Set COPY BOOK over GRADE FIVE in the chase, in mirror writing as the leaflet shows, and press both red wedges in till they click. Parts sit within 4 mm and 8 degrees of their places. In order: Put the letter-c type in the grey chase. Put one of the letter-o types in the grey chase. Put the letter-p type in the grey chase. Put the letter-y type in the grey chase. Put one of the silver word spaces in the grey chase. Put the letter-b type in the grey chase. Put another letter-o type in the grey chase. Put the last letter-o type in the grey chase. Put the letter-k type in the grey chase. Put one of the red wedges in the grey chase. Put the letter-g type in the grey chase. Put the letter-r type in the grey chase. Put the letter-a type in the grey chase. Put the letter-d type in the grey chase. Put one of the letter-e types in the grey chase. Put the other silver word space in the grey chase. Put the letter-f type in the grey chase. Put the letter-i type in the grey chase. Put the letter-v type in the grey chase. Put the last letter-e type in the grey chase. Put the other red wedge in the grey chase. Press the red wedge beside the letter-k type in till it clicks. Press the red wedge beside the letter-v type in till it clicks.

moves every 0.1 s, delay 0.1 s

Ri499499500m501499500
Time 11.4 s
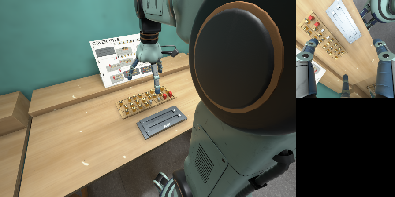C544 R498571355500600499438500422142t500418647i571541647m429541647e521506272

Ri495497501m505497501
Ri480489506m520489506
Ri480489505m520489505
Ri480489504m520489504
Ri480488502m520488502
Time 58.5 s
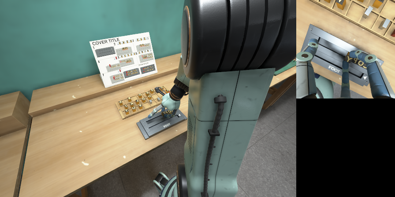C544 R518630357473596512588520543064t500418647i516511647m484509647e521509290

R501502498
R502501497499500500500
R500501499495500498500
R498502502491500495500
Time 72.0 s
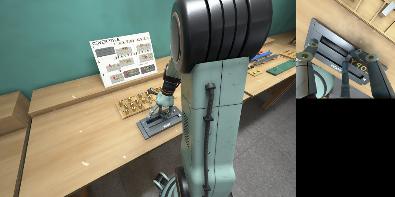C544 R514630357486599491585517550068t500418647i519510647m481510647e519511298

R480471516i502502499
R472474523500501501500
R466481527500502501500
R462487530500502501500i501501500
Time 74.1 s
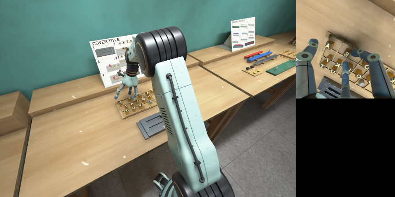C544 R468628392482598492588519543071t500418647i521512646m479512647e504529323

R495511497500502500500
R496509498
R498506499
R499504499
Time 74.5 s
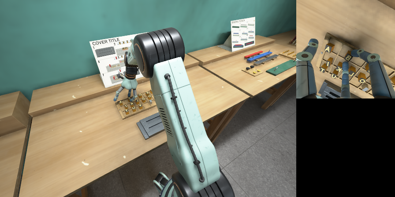C544 R466632391482598492589519541071t500418647i521512646m479512647e503530324

R499502500
hold
hold
hold
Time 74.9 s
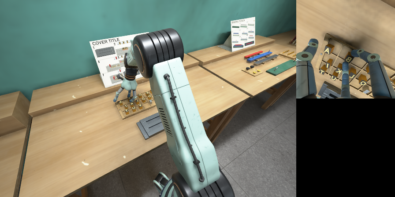C544 R465633391482598492589519541071t500418647i521512646m479512647e503530324

Ri497498501m505498500
hold
Rm505498500
Ri495497499m504498499
Ri496498499
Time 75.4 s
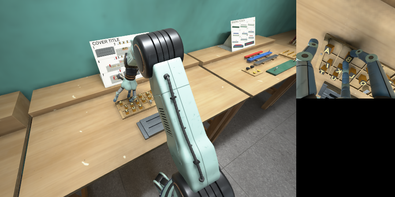C544 R465633391482598492589519541067t500418647i519511647m483510647e503530324

Ri495497499m505497499
Ri495497499m506497498
Ri494498499m507497498
Ri493498498m508498497
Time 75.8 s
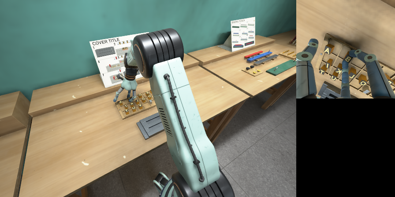C544 R465633391482598492589519541064t500418647i517508647m484508647e503530324

Ri491499497
Ri490500497m508500497
hold
R500498499
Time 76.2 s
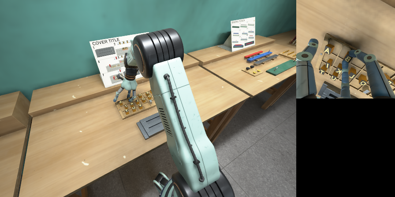C544 R465633391482598492589519541063t500418647i516509648m484508647e503530324

R502491498
R505483496501499500500
R516479487502499501500
R529480477503499501500
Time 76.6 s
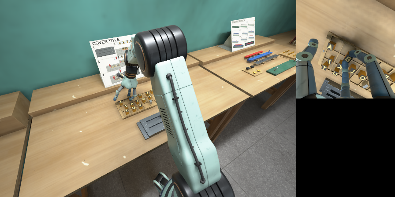C544 R467629389482598493589519542064t500418647i516510648m484508647e504528322

R537484470504499502500
R540489467504498502500
R542494467504498501500
R542497467504498501500
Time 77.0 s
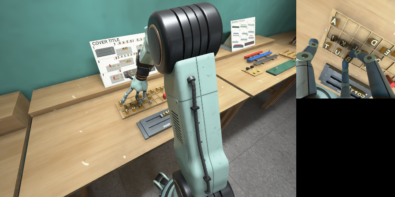C544 R483622377479598499587520545064t500418647i516510648m484508647e512517308

R542499466504498502500
R542500466504498502500
R541502467503499501500
R537504470503499501500
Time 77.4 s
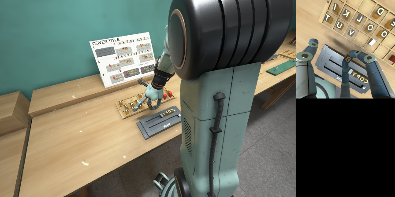C544 R503622361475597505585520548064t500418647i516510648m484508647e519509288

R528506479
R518507486501499500500
R508506494
R503504498
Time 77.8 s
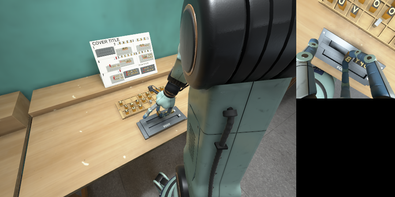C544 R511625354474596507585520550064t500418647i516510648m484508647e520508284

R500502500
hold
hold
hold
R501506500501498501500
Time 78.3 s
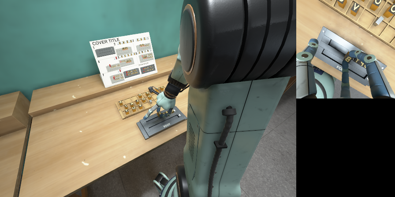C544 R511625354474596507585519550064t500418647i516510648m484508647e520508284

R501511500503497502500
R501510500502498502500
R500507500501499501500
R500505500
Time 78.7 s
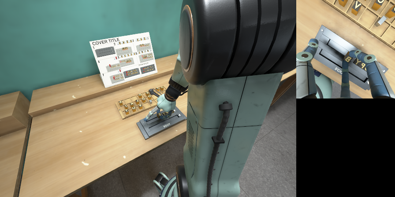C544 R512629354472596508583520553064t500418647i516510648m484508647e520508287

R500503499
R501501498
R501501497
R500501499496500497500
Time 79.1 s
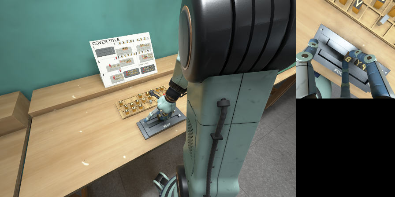C544 R512630353471595509582520553064t500418647i516510648m484508647e520508288

R499502502491500495500
R498504505487500494500m502500499
R499504505487500493500m502500498
R500503504492500495500m503500498
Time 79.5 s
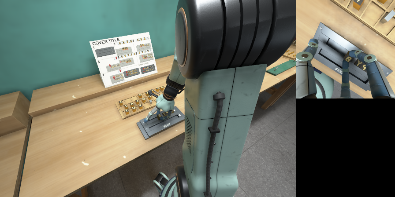C544 R512631354478598495584521550064t500418647i516510648m483509647e519511295

R501503502i493499497m505500497
Ri495499498m508500497
Ri496499498m510500497
hold
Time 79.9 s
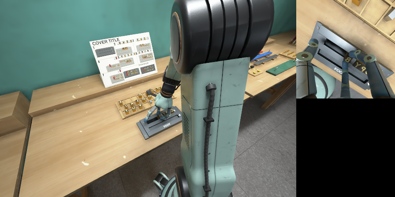C544 R512632355481598491584521549064t500418647i516509647m483509647e519511297

hold
Ri503502499m496501499
Ri503503499
hold
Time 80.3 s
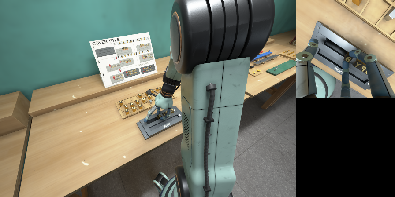C544 R512632355481598491584521549066t500418647i518510647m483509646e519511297

Ri504504500m495502500
Ri503501501m497502501
Ri502500500
Rm500501501
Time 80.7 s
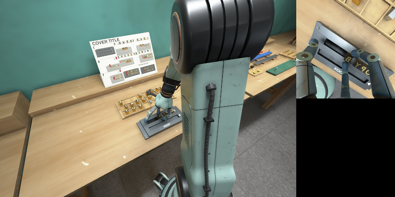C544 R512632355481598491584521549072t500418647i521513647m478511646e519511297

hold
Rm501502501
Rm502503501
Rm502504501
Rm501505501
R500500500
R500493500m498504500
R499484502m496502500
R495472508500501500500m497498499
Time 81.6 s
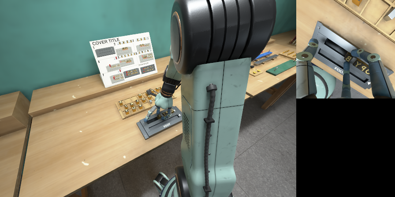C544 R512631355482598491584521549072t500418647i522512647m480515647e519511296

R491466516m499497500
R486469526499501500500m501497500
R482475534499502500500
R479485539
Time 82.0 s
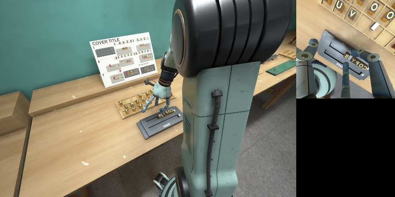C544 R507617364482598491585520548073t500418647i522512647m478513647e519511296

R477493542500501499500
R477503542500502499500
R476512540
R479522533501502500500
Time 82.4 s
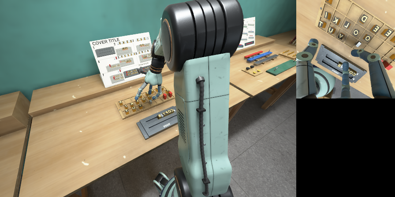C544 R497615382483598490587519545072t500418647i522512647m479513647e516518311

R483528525
R489526514
R495520505
R498512500
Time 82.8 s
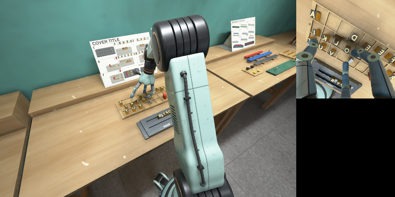C544 R491626390483598491588519545072t500418647i522512647m479513647e513524320

R499506499
R499502499500501500500
hold
R500500500
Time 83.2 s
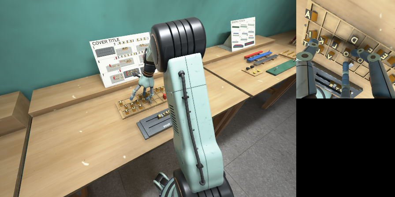C544 R491628390483598491588519544072t500418647i522512647m479513647e513524321

hold
R500500500500499500500
R498501499500493500500
R497503498500487500500
R496506498500490500500
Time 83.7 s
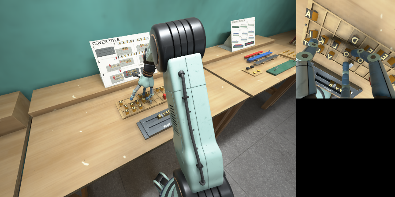C544 R490628390484598490585519550072t500418647i522512647m479513647e512525321

R497508498
R497508498
R497508498
R498507498
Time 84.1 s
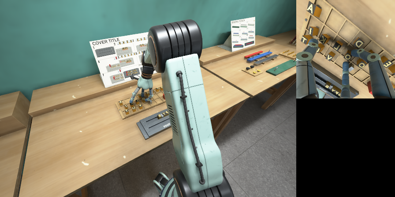C544 R489632389484598489581519555072t500418647i522512647m479513647e511526322

R499504499
R499502500
hold
hold
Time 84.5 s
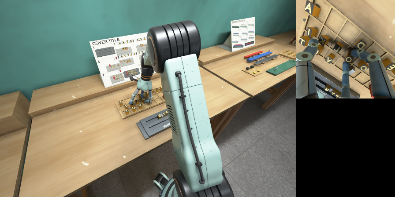C544 R488633389484598489581519555072t500418647i521512646m479513647e511526323

Ri500501501
Ri501501501
Ri496498501m504498501
R500500500
Rm504497500
Ri495497499m504497499
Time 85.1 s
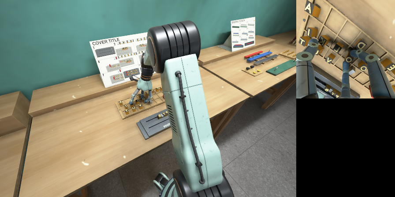C544 R488633389484598489581519555067t500418647i518511647m482511648e511526322

Ri497498499m504497499
Ri496497499m506496498
Ri494497498m508497497
Ri493497497m509497496
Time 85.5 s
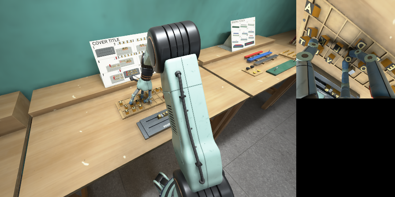C544 R488633389484598489581519555064t500418647i517509647m483508647e511526323

Ri491498496m509499496
Ri490499496m510500496
Ri489501496m510501496
hold
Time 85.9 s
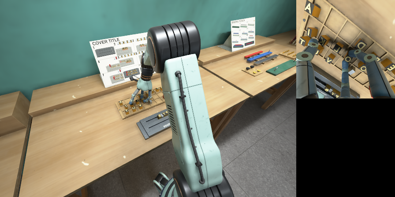C544 R488633389484598489581519555063t500418647i517508647m484508647e511526323

hold
R501492498501500501500
R503484495502501501500
R508481485503502501500
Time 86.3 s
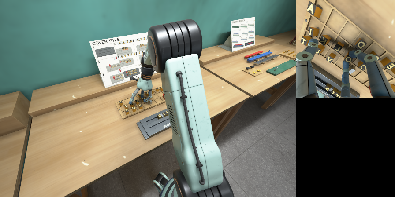C544 R489630388483598491582519555064t500418647i516509647m484509647e512524320

R513483474503502502500
R519487464504502502500
R522492459505503502500
R523495456505503502500
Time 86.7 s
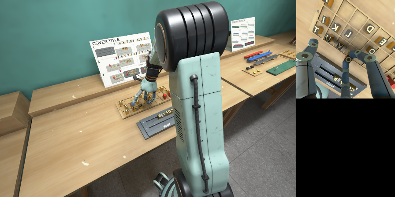C544 R496625374480598498583518553064t500418647i516509647m484509647e516514304

R522498456505503502500
R521500459505503502500
R519501463504503502500
R515502472503502501500
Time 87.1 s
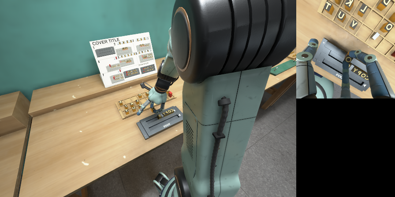C544 R505624356476597507585517550064t500418647i516509647m484509647e519508285

R510504482502501500500
R504504492
R501503498
R500502500
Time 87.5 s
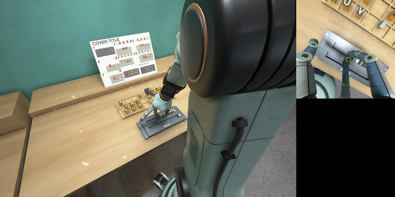C544 R507626352476597509585516550064t500418647i516509647m484509647e519507281

hold
hold
R500505500500500502500
R500510500501500503500
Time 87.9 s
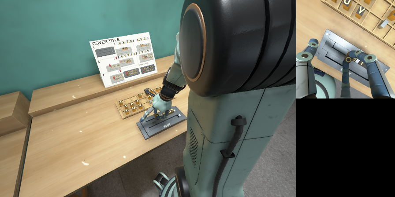C544 R507626352476597509585517550064t500418647i516509647m484509647e519507281

R501510500
R500507500
R500505500
R500503499
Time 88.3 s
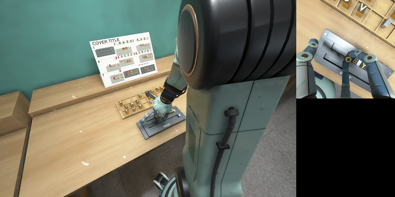C544 R507630352474596510585518550064t500418647i516509647m484509647e519508285

R501502498
R501501497
R500501499496500498500
R499502502491500495500
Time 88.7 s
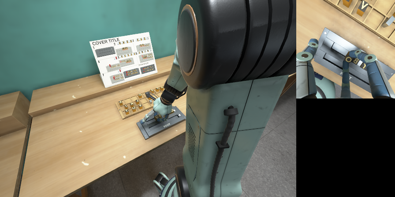C544 R508631351474596509585518550064t500418647i517510647m484510647e519508285

R499504504487500494500
R499505505487500493500m508499497
R500504504492500495500m506499498
R501503502
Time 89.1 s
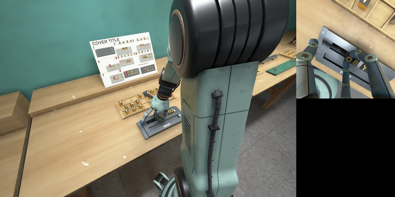C544 R508632352483598492586518547064t500418647i517510647m484510647e518510294

Rm506500498
R501502500i492499497
hold
hold
Ri504502500m496502500
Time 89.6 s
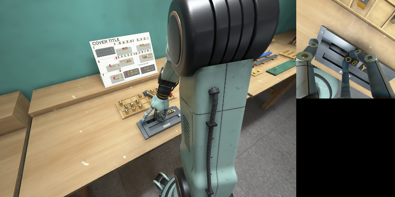C544 R508633353484598492587518547063t500418647i517509647m484509646e518511295

Ri503502499
Rm497502499
Ri503503499m496503499
Ri504504500m496504500
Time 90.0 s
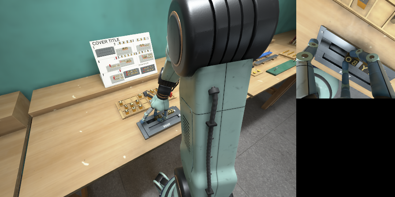C544 R508633353484598492587518547066t500418647i519510645m482509645e518511295

Ri506506502m494505502
hold
hold
Ri498498501m501498501
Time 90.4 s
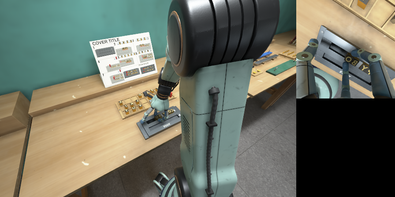C544 R508633353484598492587518547072t500418647i522513646m479512645e518511295

Ri498496501m503497501
Ri498495501m503496501
Ri498496501
R499501500i500498501m500500501
R499496500500499501500i502502501m497503501
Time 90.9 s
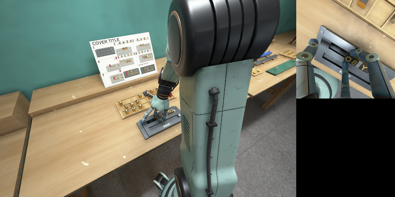C544 R508633353484598492587518547066t500418647i519508647m482508646e518511295

R499489500500497500500
R499480502500491500500i502504500
R499474506500485500500
R498470513500481500500i500502499
